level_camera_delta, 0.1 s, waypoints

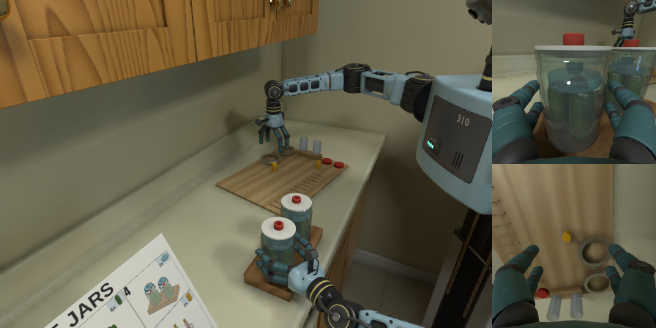R 99 498 1141, 2 100 0, -62 1 78, 99, tips 18 -58 131, 19 57 131, -19 58 131, -19 -57 131. L 67 540 574, -51 0 86, 86 0 51, 96, tips 19 56 131, 19 -56 131, -19 -56 131, -19 56 131. Base. Camera 622, -1 46 89, 100 3 0

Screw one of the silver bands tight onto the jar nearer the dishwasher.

R494539562501500501501t500500500i500500500m500500500r500500500 L500500500500500500500t500500500i500501500m500500500r500499500 B500500500
